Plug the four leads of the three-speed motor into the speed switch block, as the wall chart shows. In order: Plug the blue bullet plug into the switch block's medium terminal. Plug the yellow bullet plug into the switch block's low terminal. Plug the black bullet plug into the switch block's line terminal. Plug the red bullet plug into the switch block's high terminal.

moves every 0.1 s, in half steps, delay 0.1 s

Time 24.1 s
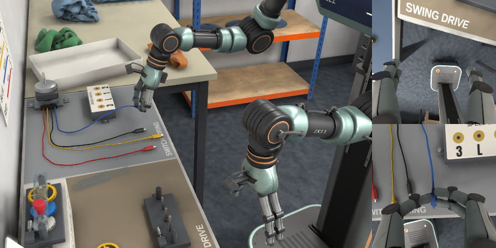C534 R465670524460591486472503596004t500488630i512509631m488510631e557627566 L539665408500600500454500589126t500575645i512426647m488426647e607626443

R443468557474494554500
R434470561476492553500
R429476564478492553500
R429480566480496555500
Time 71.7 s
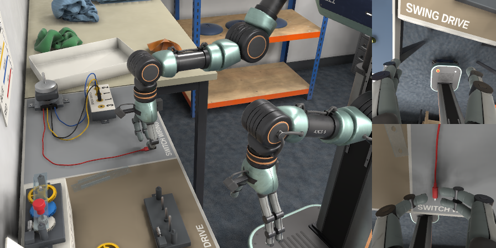C534 R475675483499600500457500590021t500480630i512518631m488519631e544615524 L538665408500600500454500589126t500575645i512426647m488426647e607626443

hold
hold
hold
hold
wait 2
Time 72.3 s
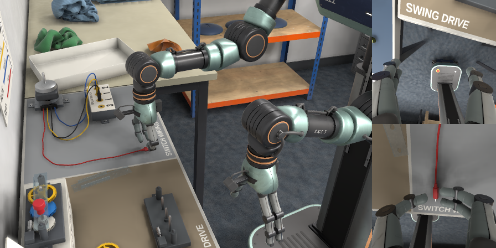C534 R475675483500600500457500590021t500480630i512518631m488519631e544615523 L538665408500600500454500589126t500575645i512426647m488426647e607626443

R502498502
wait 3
R502502502
R500508502
R499514504
R497518504
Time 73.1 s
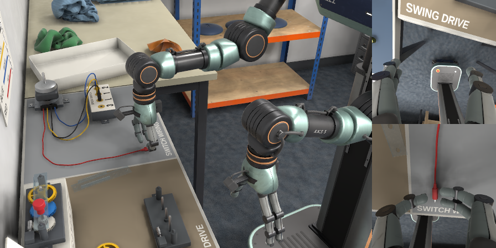C534 R475677484500600500457500590021t500480630i512518631m488519631e544615524 L538665408500600500454500589126t500575645i512426647m488426647e607626443

R499518504
R500514502
R502508502
R502504500
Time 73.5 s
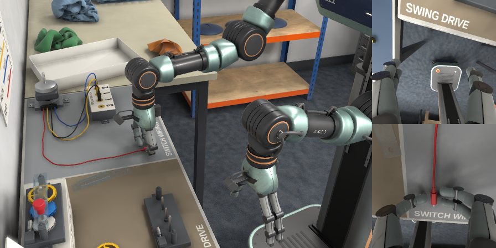C534 R474680484500600500457500590021t500480630i512518631m488519631e543614524 L538665408500600500454500589126t500575645i512426647m488426647e607626443

hold
hold
hold
Rt500506500i500495500m500494500
hold
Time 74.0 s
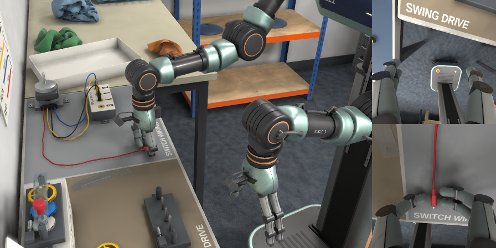C534 R474681484500600500457500591021t500480630i512518631m488519631e543614524 L538665408500600500454500589126t500575645i512426647m488426647e607626443

Ri500495500
Rt500503500i500495500m500494500
Rt500503500i500495500m500494500
Rt500503500i500495500m500494500
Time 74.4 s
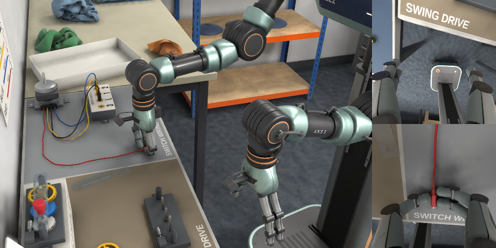C534 R474681484500600500457500590008t500486630i512512631m488512631e543614524 L538665408500600500454500589126t500575645i512426647m488426647e607626443

Rt500499500i500495500m500499499
Rt500500499i500499499m500498498
Rt500503497i500498498m500496497
hold
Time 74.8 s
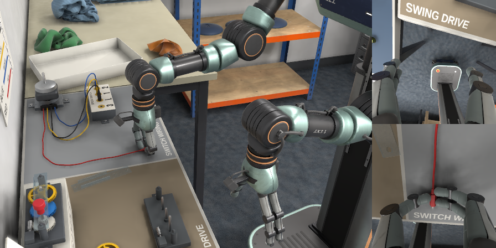C534 R474681484500600500457500590006t500486630i512509631m488509631e543614524 L538665408500600500454500589126t500575645i512426647m488426647e607626443

Rt500504498m500497499
Ri500498499m500497499
Rt500505498m500496499
Ri500497498
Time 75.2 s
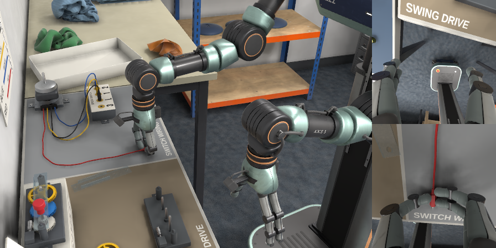C534 R474681484500600500457500590005t500487629i512508630m488509631e543614524 L538665408500600500454500589126t500575645i512426647m488426647e607626443

Rt500506497m500495498
hold
Rt500507496i500495498m500494497
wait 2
Rt500508495i500494497m500493497
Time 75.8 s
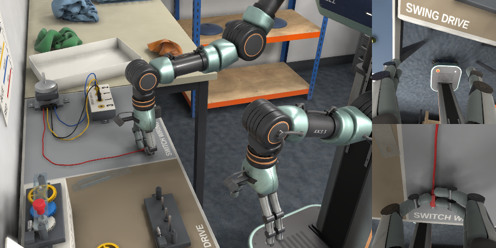C534 R474681484500600500457500590004t500487630i512508630m488509631e543614524 L538665408500600500454500589126t500575645i512426647m488426647e607626443

hold
Rt500509494m500492496
hold
Rt500510494i500493496
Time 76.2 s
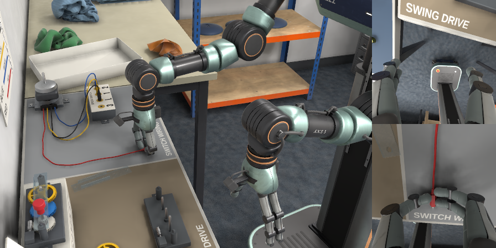C534 R474681484500600500457500590004t500487630i512508630m488509631e543614524 L538665408500600500454500589126t500575645i512426647m488426647e607626443

hold
Rt500511493i500492496m500491495
hold
Rt500512492i500491495m500490495
R504496503499500504500
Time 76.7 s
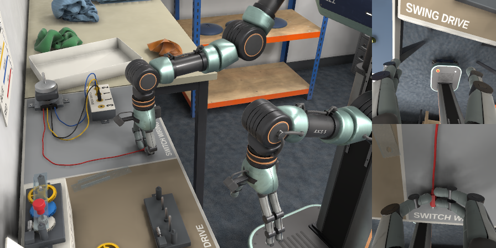C534 R474681484500600500457500591004t500487630i512508631m488509631e543614524 L538665408500600500454500589126t500575645i512426647m488426647e607626443

R502490502497500508500t500513491i500491494m500489494
R501478506489500516500
R496464511481502527500
R492462521473502536500t500514490i500489493m500488493
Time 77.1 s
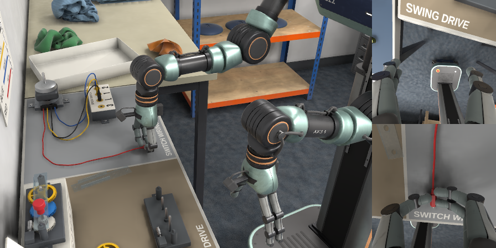C534 R474678485492600495458501591004t500488630i512508631m488509631e546617526 L538665408500600500454500589126t500575645i512426647m488426647e607626443

R485462528466500541500
R482468533463498544500
R477470538461498546500t500515490m500487493
R469472545461496546500
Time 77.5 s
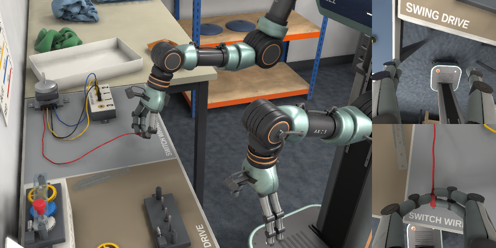C534 R470671490464589472456510589004t500488630i512508631m488509631e559627540 L538665408500600500454500589126t500575645i512426647m488426647e607626443

R462474550463494544500
R455476559467494547500
R449476566471494548500
R445480569476498551500
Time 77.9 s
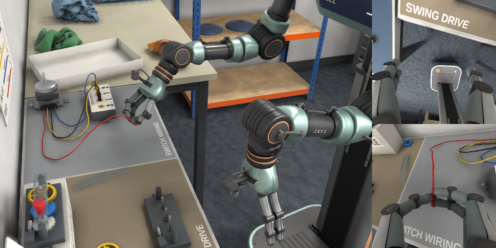C534 R461666500441564451448516584004t500488630i512508631m488509631e566630562 L538665408500600500454500589126t500575645i512426647m488426647e607626443

R443484569482504554500
R445488567490516555500
R446488561496526554500
R451492556501536551500
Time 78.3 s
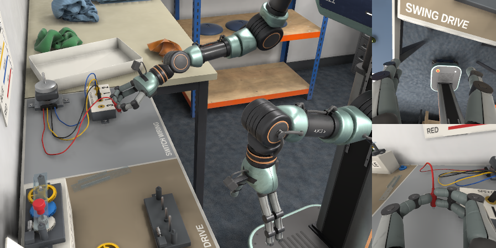C534 R448662514421534450448506585004t500488630i512508631m488509632e566627575 L538665408500600500454500589126t500575645i512426647m488426647e607626443

R454496551499542549500
R462500540498544542500
R468502531498544532500
R475502524498538522500
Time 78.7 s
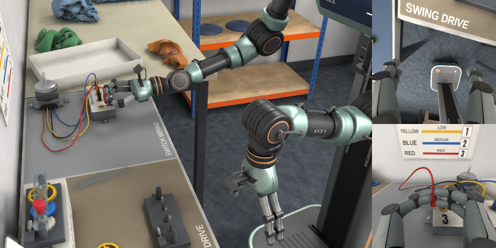C534 R439661525403506475474493596004t500488630i512508631m488509632e566629567 L538665408500600500454500589126t500575645i512426647m488426647e607626443

R483502517496528511500
R490502512497516506500
R495502507
R497500504500502500500
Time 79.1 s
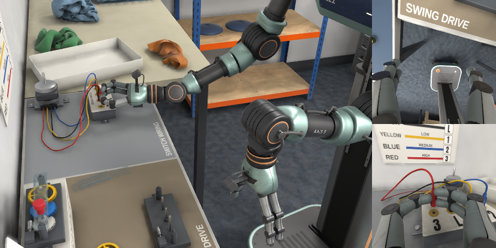C534 R435662529400498491491494599004t500488630i512508631m488509632e561629558 L538665408500600500454500589126t500575645i512426647m488426647e607626443

hold
hold
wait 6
R504500499498500500500
R502502498
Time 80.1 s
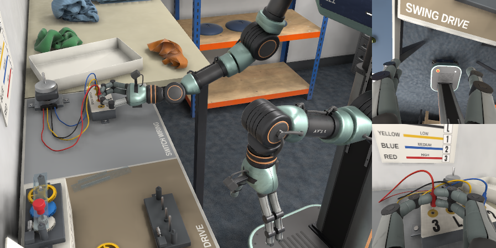C534 R434663529400498492492494599004t500488630i512508631m488509632e560629558 L538665408500600500454500589126t500575645i512426647m488426647e607626443

R502506498496500499500
R502506500
R502508500
R502508500
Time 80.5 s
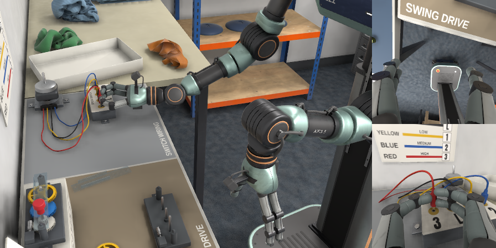C534 R435664529400498492492496600004t500488630i512508631m488509632e560629557 L538665408500600500454500589126t500575645i512426647m488426647e607626443

R502510498i500488492m500487492
R502510498
R504514501
R504518501
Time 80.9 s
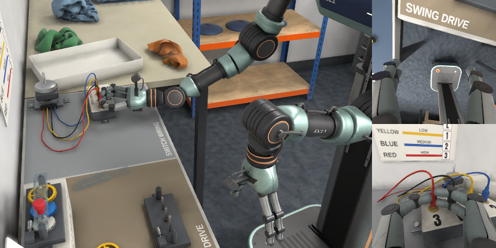C534 R435666529400498492492496600004t500488630i512508631m488509631e558628556 L538665408500600500454500589126t500575645i512426647m488426647e607626443

R504520501
R506524501
R508526501
R508526503
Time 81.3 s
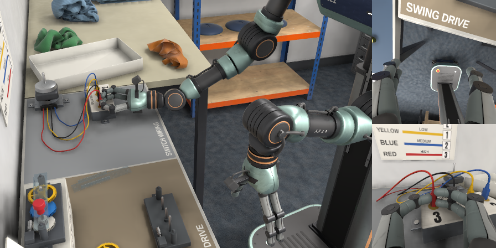C534 R435668529400497492492496600004t500488630i512508631m488509631e557628555 L539665408500600500454500589126t500575645i512426647m488426647e607625443

R508528503
R508530503
hold
hold
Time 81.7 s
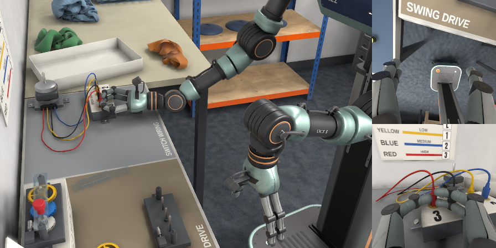C534 R435668529400496492492496600004t500488630i512508631m488509631e556627554 L539665408500600500454500589126t500575645i512426647m488426647e607625443

R508524501
R506518501
R504510501
R504502501
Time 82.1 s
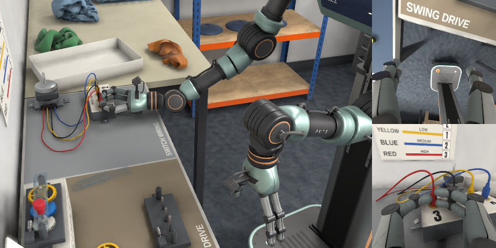C534 R435668529400497492492496600004t500488630i512508631m488509631e556627554 L539665408500600500454500589126t500575645i512426647m488426647e607625443

R504498501
R502494500
hold
hold
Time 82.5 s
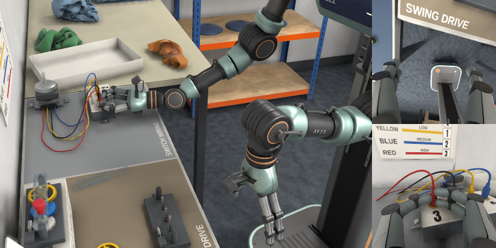C534 R435668529400499492492496600004t500488630i512508631m488509631e558628556 L538665408500600500454500589126t500575645i512426647m488426647e607626443

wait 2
Rt500508495i500494496m500493496
Rt500500501i500499500m500499500
Rt500498500i500502500m500501500
Rt500497500i500503500m500503500
Rt500496500i500505500m500504500
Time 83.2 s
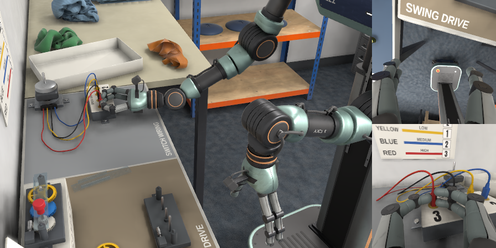C534 R435667529400498492492496600005t500487630i512508631m488510632e558628556 L538665408500600500454500589126t500575645i512426647m488426647e607626443

Rt500492500i500509500m500509500
Rt500486501i500516500m500516499
Rt500488499i500515499m500514499
Rt500492499
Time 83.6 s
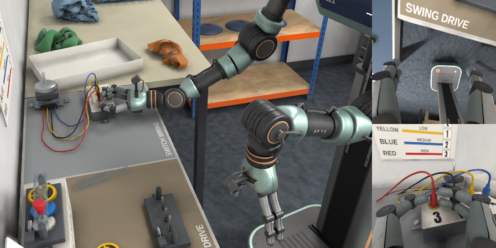C534 R435667529400498492492496600022t500479630i512518631m488518631e558628556 L538665408500600500454500589126t500575645i512426647m488426647e607626443

Ri500505500
hold
hold
R506498501
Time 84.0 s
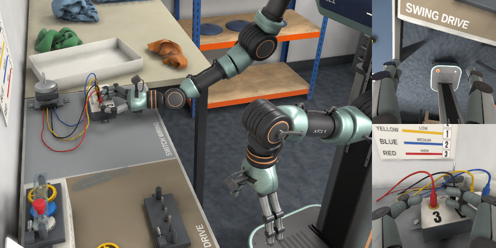C534 R435667529400498492492496600040t500471629i512528631m488528631e558628556 L538665408500600500454500589126t500575645i512426647m488426647e607626443

R514496501
R532492502
R558486505
R576474506
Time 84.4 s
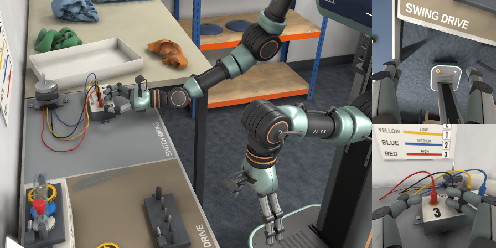C534 R439667529400499492492496600040t500471629i512528631m488528631e561629557 L538665408500600500454500589126t500575645i512426647m488426647e607626443

R584460507
R572452505
R556452504
R532462502
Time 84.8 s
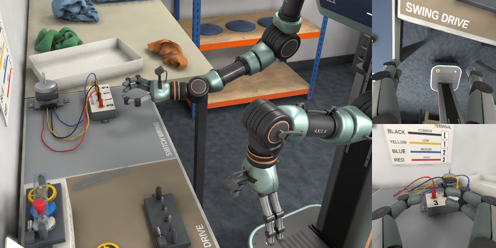C534 R454659530400499492492496600040t500471629i512528631m488528631e579632565 L539665408500600500454500589126t500575645i512426647m488426647e607626443

R518476501
R508488501
hold
R502496500
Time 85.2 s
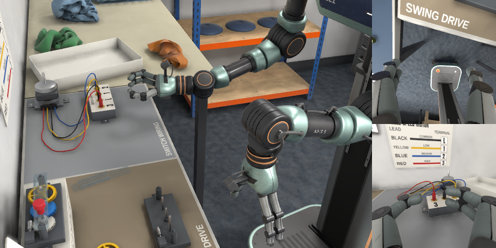C534 R457655530400499492492496600040t500471629i512528631m488528631e584631568 L538665408500600500454500589126t500575645i512426647m488426647e607626443

hold
hold
hold
hold
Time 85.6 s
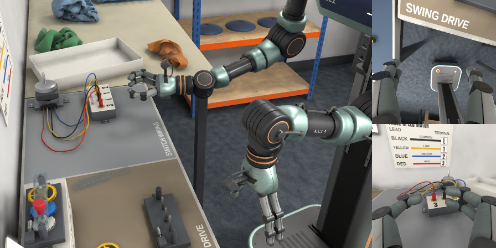C534 R457655530400498492492496600040t500471629i512528631m488528631e584631568 L538665408500600500454500589126t500575645i512426647m488426647e607626443

hold
hold
hold
hold
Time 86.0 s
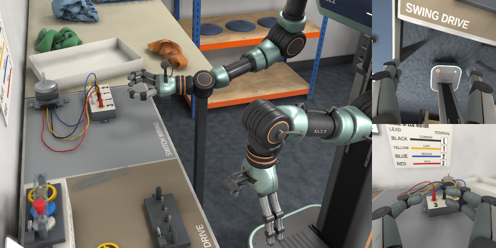C534 R457655530400498492492496600040t500471629i512528631m488528631e584631568 L538665408500600500454500589126t500575645i512426647m488426647e607626443

done
